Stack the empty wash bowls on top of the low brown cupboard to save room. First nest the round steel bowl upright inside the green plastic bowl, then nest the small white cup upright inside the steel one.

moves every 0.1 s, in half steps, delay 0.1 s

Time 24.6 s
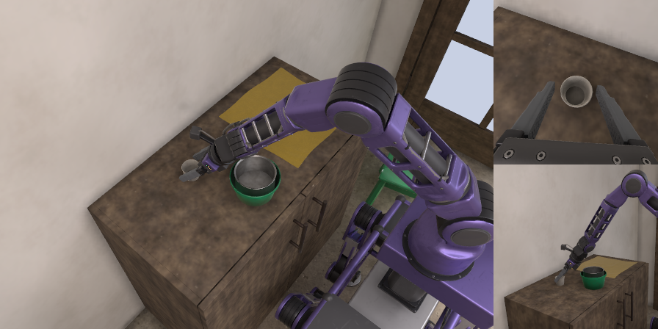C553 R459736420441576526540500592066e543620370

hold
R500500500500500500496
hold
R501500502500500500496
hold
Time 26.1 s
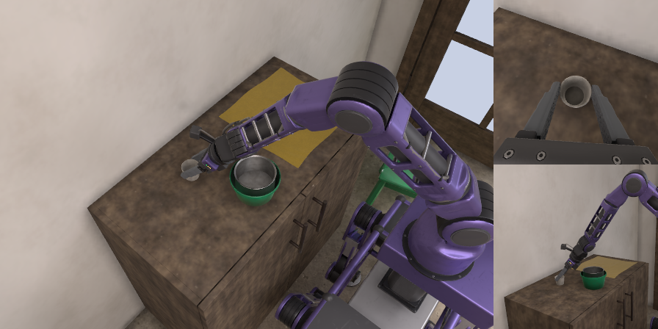C553 R459734420441576526540500592049e544619370

R536426491500502500500
R550422489
R560428486500502500500
R570438484
R580450481500502500500
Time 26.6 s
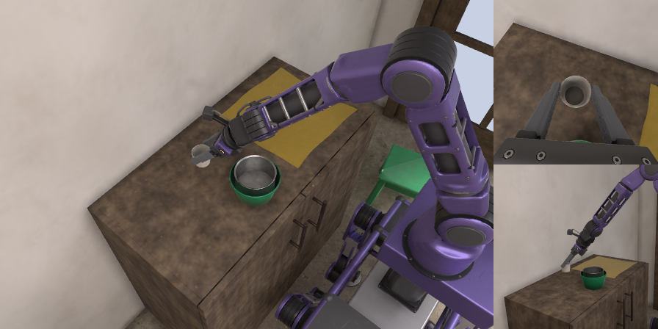C553 R472713417441576527541500591049e570602373

R586470480
R591486478499504498500
R590498479
R582502480
R565504484500502500500
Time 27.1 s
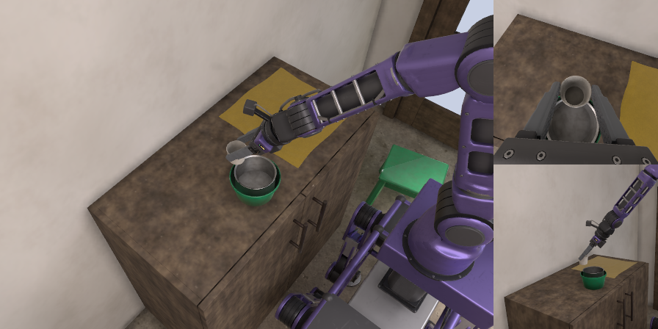C553 R493706413442576528543500590049e585596365

R548504488
R526504494500502500500
hold
hold
hold
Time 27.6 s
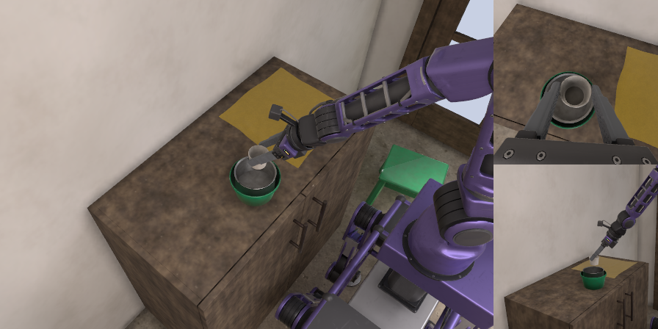C553 R504707410442576528544500590049e593594361

hold
R489520496
R479542493
R479560494
R490568498
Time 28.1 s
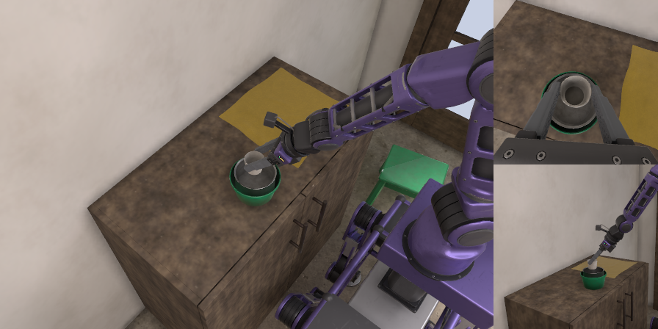C553 R501715409442576529544500590049e581596360

R496562500
R497548499
R500536500
R500528500
R502514499
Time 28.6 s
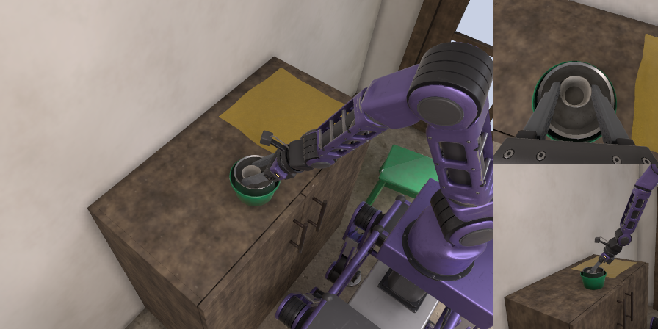C553 R500727409442576529544500590049e567601358

R502504499
hold
hold
R500500500500500500510
R500500500500500500507
hold
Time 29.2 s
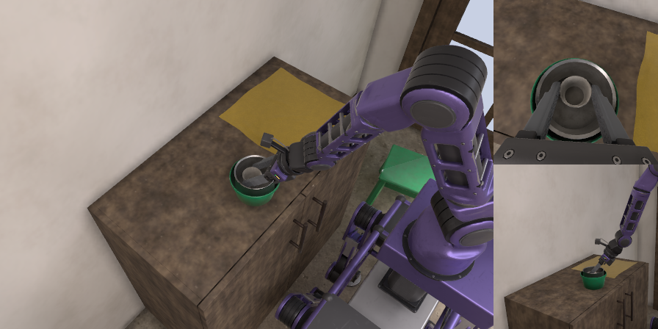C553 R500728409442576529544500590051e565603358

hold
hold
Re491504482
Re484510468
Re479512461
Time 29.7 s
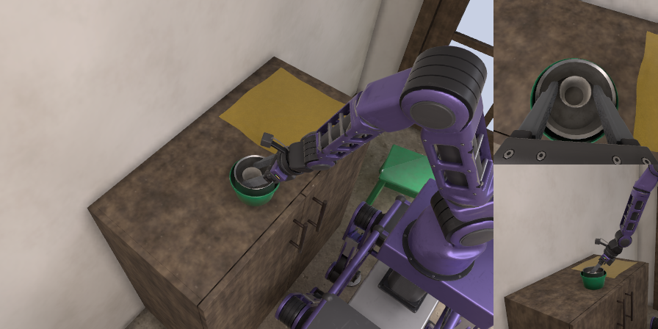C553 R500728409442576529544500590056e564603356

Re478514460
Re477516458
Re475520454
Re474524451
Re472530447
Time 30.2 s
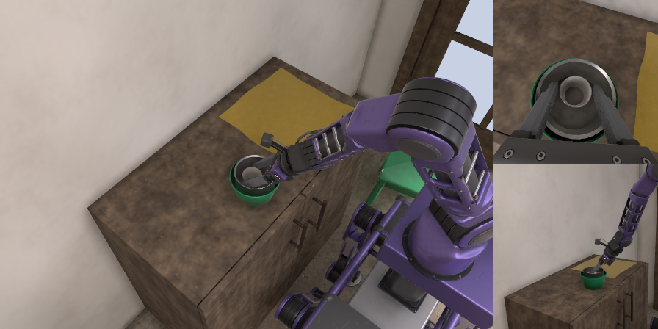C553 R500728409442576529544500590056e557608343

Re470534443
Re467540442
R498500501e466548439
R500492500e483534451
R502470499e519494480
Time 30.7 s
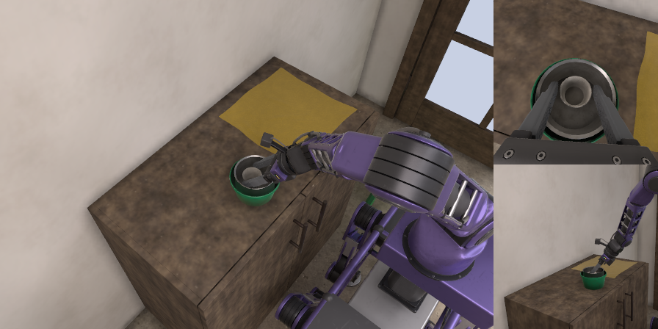C553 R500728409442576529544500590056e550617330

R507448496
R514428491
R522424489
R528428489
R529438486500500500512e613450523
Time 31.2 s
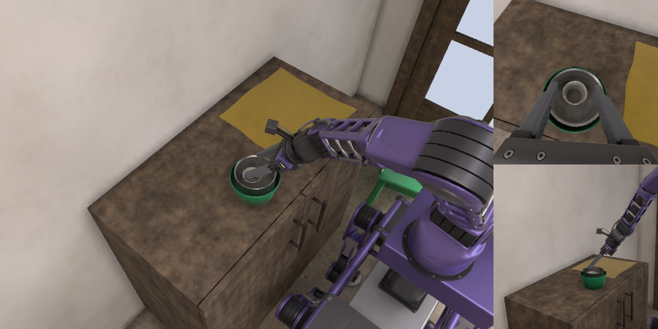C553 R503713407442576529544500590056e568605331

R532440484e579484470
R534438483500500500524e543516415
R532440484e525530405
R525452488e517528425
R514472493e508516458
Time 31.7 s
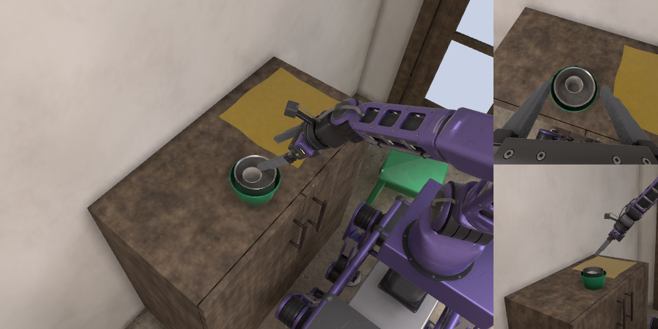C553 R512695403442576529544500590080e588604317

Re503506483
hold
R500500500
hold
hold
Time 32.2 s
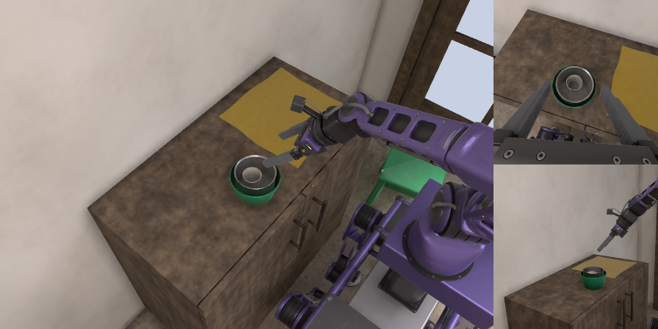C553 R514693402442576529544500590080e588605315

hold
hold
hold
hold
hold
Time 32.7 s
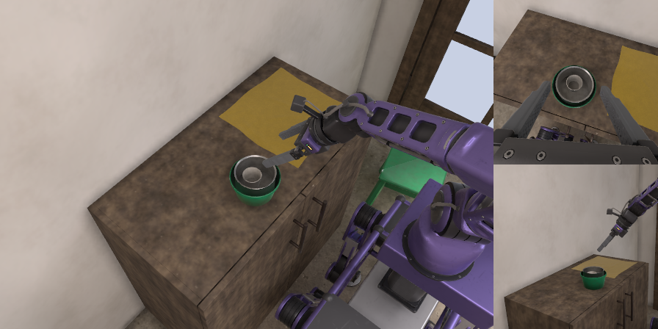C553 R514693402442576529544500590080e588605315

done
